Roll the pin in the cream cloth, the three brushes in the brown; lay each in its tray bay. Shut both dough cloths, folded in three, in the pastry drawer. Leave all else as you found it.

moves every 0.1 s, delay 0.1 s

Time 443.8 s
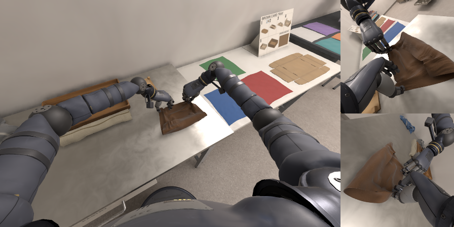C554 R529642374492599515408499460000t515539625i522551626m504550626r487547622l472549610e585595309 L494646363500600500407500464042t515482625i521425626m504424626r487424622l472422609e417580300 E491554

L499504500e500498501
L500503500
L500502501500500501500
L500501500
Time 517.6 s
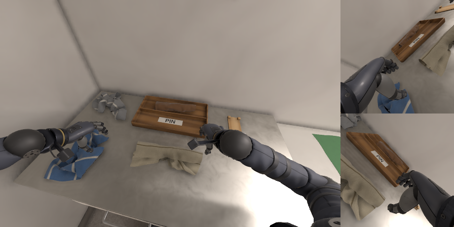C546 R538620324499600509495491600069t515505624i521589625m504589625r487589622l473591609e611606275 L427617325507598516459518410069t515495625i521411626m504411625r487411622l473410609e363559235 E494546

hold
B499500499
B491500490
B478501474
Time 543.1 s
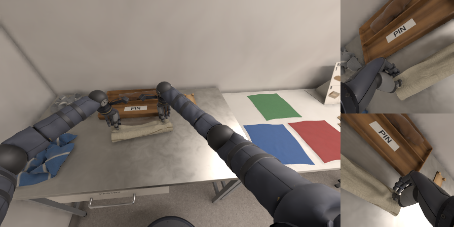C546 R491642376508593463479538590011t515534624i522560626m504559625r487561622l471563610e545594312 L431642363509593463521462410011t515466624i522439626m504439625r487438622l471437609e393583286 E494546

R499502504t500498500i499502499l501503500e498493504 L499502504i499498500m500497501l501497500
R499503504i500499500e499494503 L499502504t500499500
R499502505e498493503 L499502504t500499500m500501500
R499501505501500500500e498494503 L499501504501500500500
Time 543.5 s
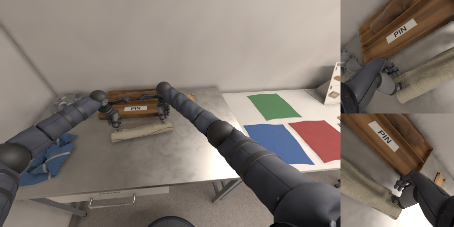C546 R490643378509593463479538590020t515529624i521565625m504565625r487565622l472567609e545590313 L430643364509593463521462410021t515471624i521435626m504435626r487435622l472433609e395583287 E494546

R499501504e499495502 L499501505
R499500504502500500500e500496502 L499501505502500501500
R498500504e500495502 L500500504
R499501504502500501500e500497503 L499501504502500500500
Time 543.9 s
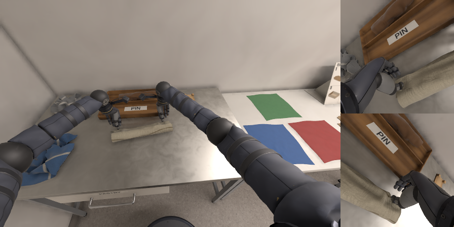C546 R489643380509593465479536591020t515529624i521564626m504565625r487565622l472567609e544588314 L430644367508593465521464409020t515471624i521435626m504436625r487435622l472433609e396583288 E494546

R499501505e500496502 L499501504502500500500
R499500505502500500500e499495502 L499501504
R499500505502500500500e499495502 L499500505501500501500
R499500504e499495501 L499500505502500501500
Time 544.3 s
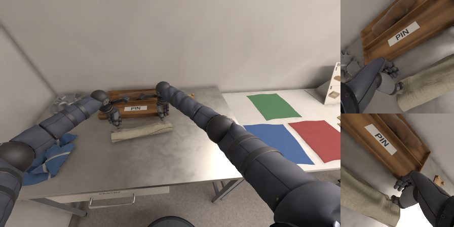C546 R489644383508594468479533592020t515529624i521564626m504565625r487565622l472567609e544586315 L429644369508594467522466408020t515471624i521435626m504436625r487435622l472433609e396583289 E494546

R499500504501500501500e499496501 L499500505502500500500
R499500504502500501500e501497501 L499500504502500500500
R500500503
hold
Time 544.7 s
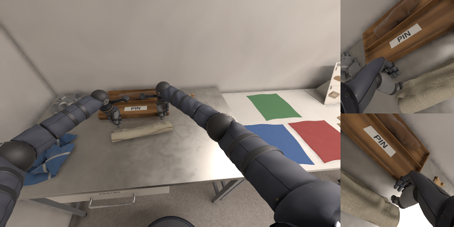C546 R489644385507595470479531593019t515529624i521564626m504563625r487565622l472567609e544584316 L429644371507595470522469407020t515471624i521435626m504436625r487435622l472433609e397583289 E494546

hold
R500496501501499500500 L500496502
R499491502502499500500 L500490502501500501500
R500485502503500500500 L500484502503500501500
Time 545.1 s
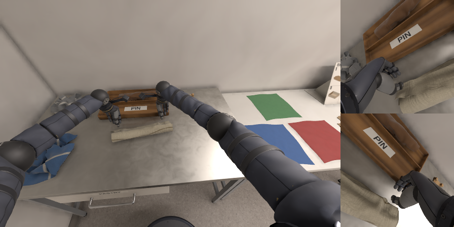C546 R488643385507595471478530593020t515529624i521564626m504564625r487565622l472567609e544584316 L429643371507595470522469407020t515471624i521435626m504436625r487435622l472433609e397583289 E494546

R501480501503500501500 L499480500504500501500
R503478499503500501500 L497478498503500501500
R504479497503500501500 L496478496503500501500
R507480497503500501500 L495479494503500501500
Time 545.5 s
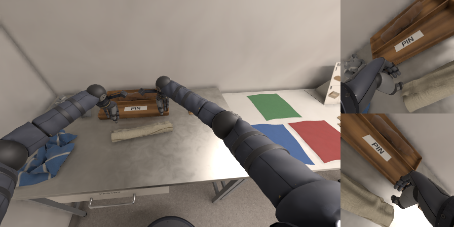C546 R489634385506597476478525594020t515529624i521564626m504565625r487565622l472567609e548583317 L428634371506597475522475406020t515471624i521435626m504436625r487435622l472433609e394580288 E494546

R510481496503500501500 L494481492503500501500e486490491
R510484495 L494485492
R508489495501500500500 L496489493501500500500
R504494498501500500500 L498494496
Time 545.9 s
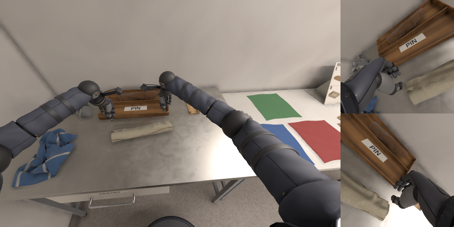C546 R493627384505598479477521595020t515529624i521564626m504565625r487565622l472567609e556583318 L425627368504598479523478405020t515471624i521435626m504436625r487435622l472433609e389577285 E494546

hold
hold
hold
R500500499
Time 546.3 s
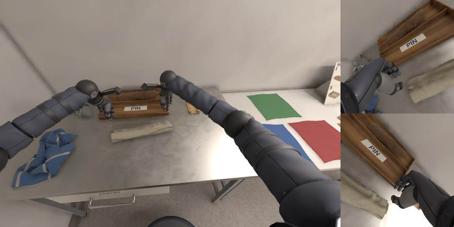C546 R494626383505598480477521595020t515529624i521564626m504565625r487565622l473567609e558583318 L425626368505598479523479405020t515471624i521435626m504436625r487435622l472433609e388576284 E494546

Lt515495500i501487501m500495502r500499500
Lt538478492i503462498m500471505r500488503l499496500
Lt549459477i504438485m500440498r498459500l495484499
Lt535446462i504442476m500429482r496434485l490461490
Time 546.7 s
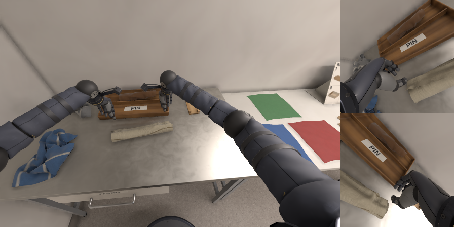C546 R493626383505598480477521595020t515529624i521564626m504565625r487565622l473567609e558583318 L425626368504598479523479405030t542459622i523410626m504418630r487428624l472431609e388576284 E494546

Lt503444456i503462476m501443473r496438476l489456483
Lt493465470i502482484r498462477l493467482
Lt490483485i500495496m501493494r500490492l498484488
Lt495497499i497507507m500509507r500502501
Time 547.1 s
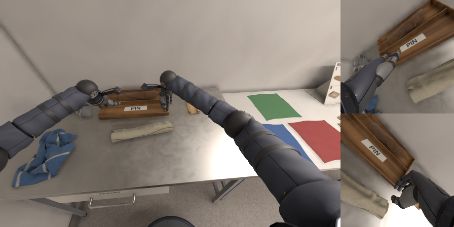C546 R493626383505598480477521595020t515529624i521564626m504565625r487565622l473567609e558583318 L425626368504598479523479405030t561400576i526359600m504350605r483359602l460384593e388576284 E494546

Lt497512509i491538525m499546521r501528517l501505503
Lt490528514i491570527m500588502r504570513l505541515
Lt478541509i495578514m502591464r506592477l514573496
Lt468543497i500557501m502556453r506569451l515568468
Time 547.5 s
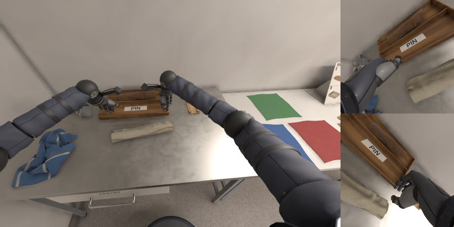C546 R493626383505598480477521595020t515529624i521564626m504565625r487565622l473567609e558583318 L425626368504598479523479405000t552416587i517410628m504422621r486411620l465407603e388576284 E494546

Lt475532493i501525496r503528453l505539460
Lt487516495i500507498m500503490r501504478l505509472
Lt494505497m500501494r500500492
L500501499501500500500t498502499i500502500l501500495
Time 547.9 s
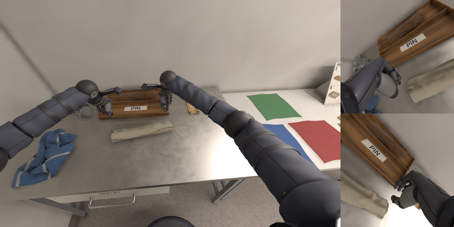C546 R493626383505598480477521595020t515529624i521564626m504565625r487565622l473567609e558583318 L425626368504598479523479405000t524453582i517450625m506457578r490460568l477462563e388576284 E494546

L503504498502501500500t498502499l501500498
L507509495502501500500
L512514492504502500500
L514518491505502501500
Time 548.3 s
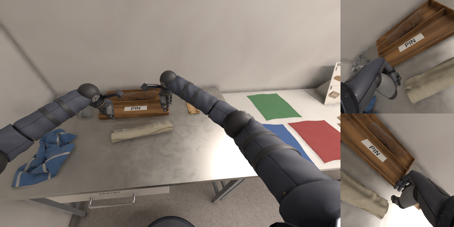C546 R493626383505598480477521595020t515529624i521564626m504565625r487565622l473567609e558583318 L427629366504598482522481404000t522456581i517453624m506457575r490460566l478461560e387577283 E494546

L515520490505502501500
L515520490505502501500
L512516491505502501500
L508511493503502500500
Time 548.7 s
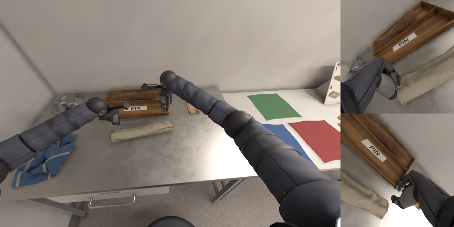C546 R493626383505598480477521595020t515529624i521564626m504565625r487565622l473567609e558583318 L433637362502599489518489402000t522456581i517453624m506457575r490460566l478461560e387582279 E494546

L504506497
hold
hold
hold
hold
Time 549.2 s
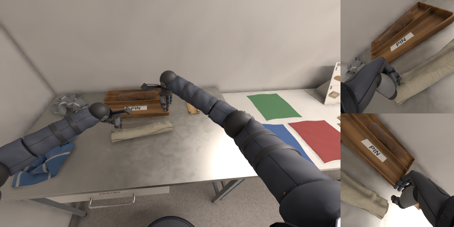C546 R493626383505598480477521595020t515529624i521564626m504565625r487565622l473567609e558583318 L435640361502600491517491402000t522456581i517453624m506457575r490460566l478461560e387584278 E494546

hold
L499499500
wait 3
L500502499
L501506499501500501500
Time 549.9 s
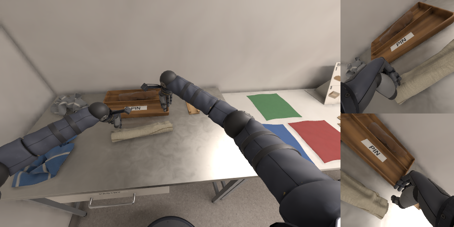C546 R493626383505598480477521595020t515529624i521564626m504565625r487565622l473567609e558583318 L434639361502600491517491402000t522456581i517453624m506457575r490460566l478461560e386584278 E494546

L501509498
L501511498
L501512499500499500500
L501513500
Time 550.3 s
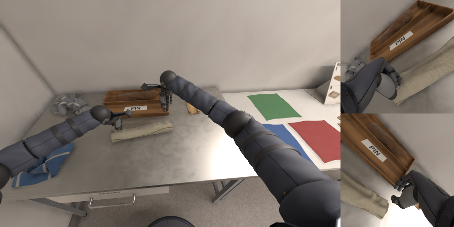C546 R493626383505598480477521595020t515529624i521564626m504565625r487565622l473567609e558583318 L435643361501600492517492402000t522456581i517453624m506457575r490460566l478461560e387586278 E494546

L500513501
L500512502
L500509502
L500506501e501499502
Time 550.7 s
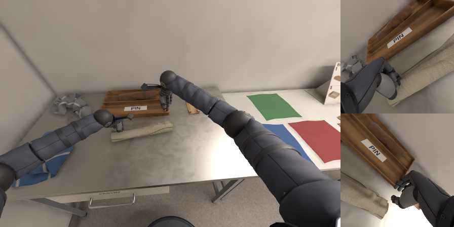C546 R493626383505598480477521595020t515529624i521564626m504565625r487565622l473567609e558583318 L435649361501600492518492402000t522456581i517453624m506457575r490460566l478461560e388588278 E494546

L500503501
Lt499500500
hold
hold
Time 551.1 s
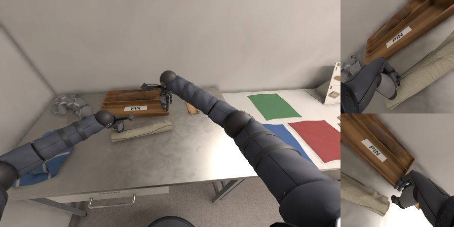C546 R493626383505598480477521595020t515529624i521564626m504565625r487565622l473567609e558583318 L435650362501600492518492402000t521456580i517453624m506457575r490460566l478461560e389588278 E494546

hold
L500501499
hold
L499502500
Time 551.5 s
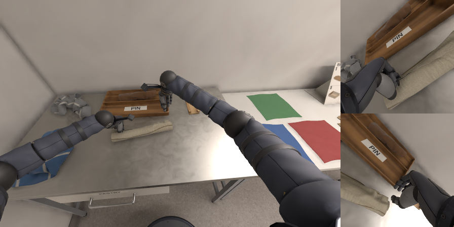C546 R493626383505598480477521595020t515529624i521564626m504565625r487565622l473567609e558583318 L435650362501600492518492402000t521456580i517453624m506457575r490460566l478461560e389588278 E494546

L499502500
hold
Lt500501500
L500502500
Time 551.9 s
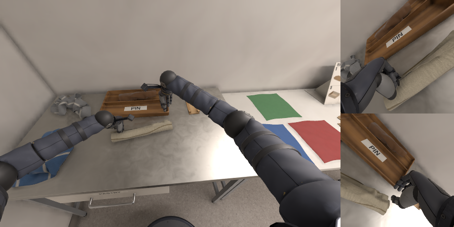C546 R493626383505598480477521595020t515529624i521564626m504565625r487565622l473567609e558583318 L435651362501600492518492402000t521456580i517453624m506457575r490460566l478461560e389588278 E494546

hold
hold
hold
hold
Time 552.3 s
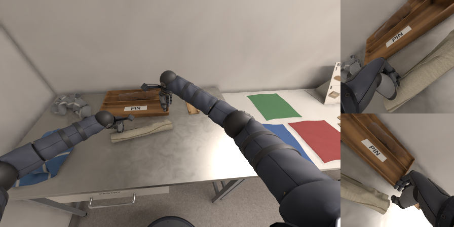C546 R493626383505598480477521595020t515529624i521564626m504565625r487565622l473567609e558583318 L435651362501600492518492402000t521456580i517453624m506457575r490460566l478461560e389588278 E494546

hold
L500501502
L499502506
L498501510t501500500
L497500512
L497501513t500499500
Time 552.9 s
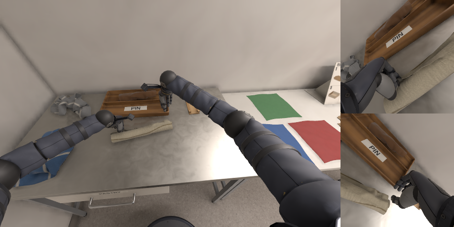C546 R493626383505598480477521595020t515529624i521564626m504565625r487565622l473567609e558583318 L434651364501600492518492402000t521457580i518454624m506457575r490460566l478461560e390588279 E494546

L497501513
L497502512
L497502512
L497502512
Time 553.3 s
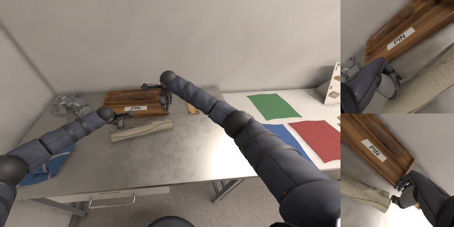C546 R493626383505598480477521595020t515529624i521564626m504565625r487565622l473567609e558583318 L433652370501600492518492402000t521456580i518455624m506457575r490460566l478461560e393588282 E494546

L497501513
L497502513i499496501
L497502512
L497502512
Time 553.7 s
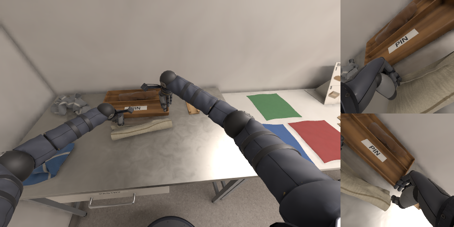C546 R493626383505598480477521595020t515529624i521564626m504565625r487565622l473567609e558583318 L431652375501600492518492402000t521456580i518455623m506457575r490460566l478461560e396588285 E494546

L496502512
L497502509i499495502
L498502506
L499502504i499494502
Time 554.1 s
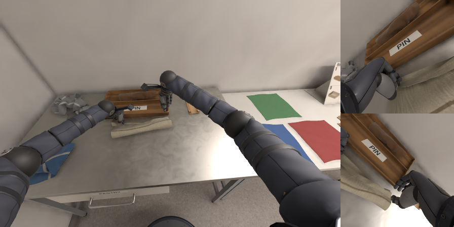C546 R493626383505598480477521595020t515529624i521564626m504565625r487565622l473567609e558583318 L430652380501600492518492402000t521456580i518456623m506457574r490460566l478461560e399588288 E494546

Li499493502m500499501
Li499492502m500498501
hold
hold
